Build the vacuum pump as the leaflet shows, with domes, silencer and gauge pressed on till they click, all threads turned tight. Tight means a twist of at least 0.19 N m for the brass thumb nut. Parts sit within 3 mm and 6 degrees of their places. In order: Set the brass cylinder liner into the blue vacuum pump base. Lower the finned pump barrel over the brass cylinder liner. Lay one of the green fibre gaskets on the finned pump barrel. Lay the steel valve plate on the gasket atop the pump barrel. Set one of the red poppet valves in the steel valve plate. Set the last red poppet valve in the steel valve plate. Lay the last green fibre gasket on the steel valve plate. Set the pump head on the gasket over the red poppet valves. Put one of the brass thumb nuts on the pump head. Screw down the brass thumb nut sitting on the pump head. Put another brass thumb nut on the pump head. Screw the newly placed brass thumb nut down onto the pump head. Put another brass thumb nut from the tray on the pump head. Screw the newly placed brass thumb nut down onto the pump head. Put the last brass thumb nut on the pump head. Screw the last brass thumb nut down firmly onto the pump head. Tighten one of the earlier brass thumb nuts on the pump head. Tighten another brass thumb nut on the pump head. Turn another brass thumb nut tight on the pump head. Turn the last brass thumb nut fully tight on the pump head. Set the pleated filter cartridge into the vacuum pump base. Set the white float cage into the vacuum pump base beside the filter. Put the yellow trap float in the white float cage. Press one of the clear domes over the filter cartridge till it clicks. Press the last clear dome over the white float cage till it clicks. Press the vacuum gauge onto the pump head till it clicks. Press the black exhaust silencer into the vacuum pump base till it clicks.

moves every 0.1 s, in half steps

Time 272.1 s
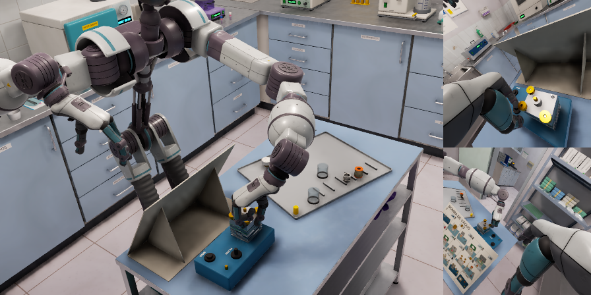C532 R407651496501600500593500463119t521486652i530630654m506630655e283633547 L498729509499600500598500522010t519463653i523419655m508445593e538667620

L489498547
L489502543
L480502523t501500500i500506499
L468500500i500503500
L479500479i500501500
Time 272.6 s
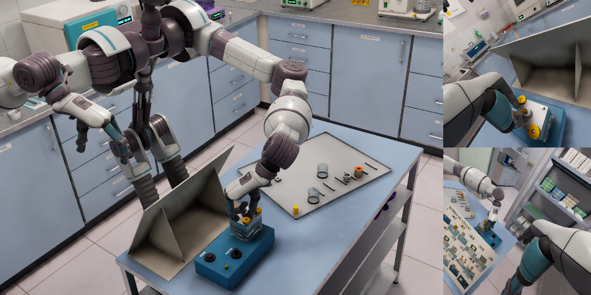C532 R407651497500600500593500463119t521486652i530630654m506630655e283633548 L492729515500600500597500522009t522463653i523422655m508445593e542669626

L498500464
L503500454i500499500
L503500452t494495499e467486458
L522500469t494491498
L540500497t497491498
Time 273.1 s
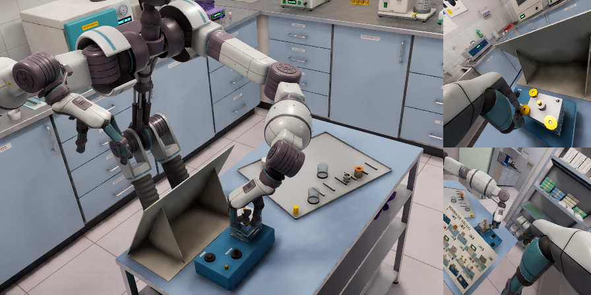C532 R407651496500600500593500463119t521486652i530630654m506630655e283633548 L496729506499600501598500522009t520463653i523421655m508445593e536667617

L524502524t500498499
L497500540t501501500
L487498545
L489500543i501504500
L480500525i501506499
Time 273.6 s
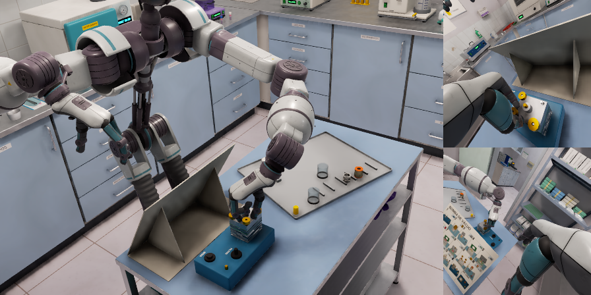C532 R407651497501600500593500463119t521486652i530630654m506630655e283633548 L496729516500600500597500522009t521462653i523420655m508445593e542668626

L470500502i500503499e498496496
L479500479i500500499
L499500462i500499500
L503500454
L505500450
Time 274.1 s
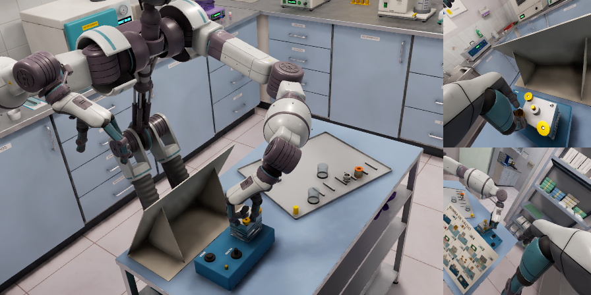C532 R407651497500600500593500463119t521486652i530630654m506630655e283633547 L494729509499600501597501523016t524470654i524422655m508445593e538668621

L520500469t494491498
L538500497t497491499
L526500524t500498500e524496524
L499500540
L487500547t502502500
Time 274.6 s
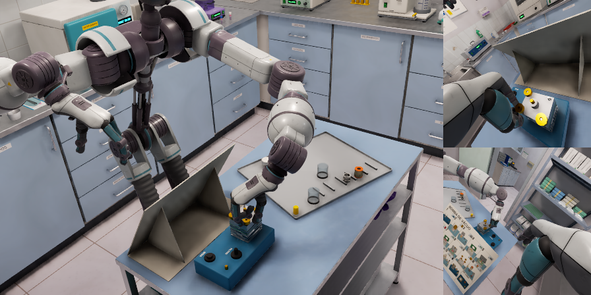C532 R407651497501600500593500463119t521486652i530630654m506630655e283633548 L497729511499600500597501522010t520462653i523417656m508445593e539667622

L489500543
L480500525i501506499
L468500500
L477500478i499500500
L498500464
